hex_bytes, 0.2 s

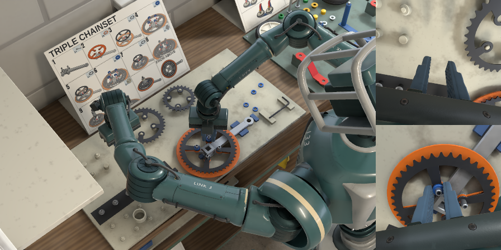R 11 1300 889, 0 100 0, 100 0 -10, 17. L -240 1270 842, 0 100 -2, 78 1 63, 25. Base. Camera 1347, -3 81 58, 100 4 0

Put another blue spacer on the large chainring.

7FF800810800800800FFF800800800800800800C66800800800
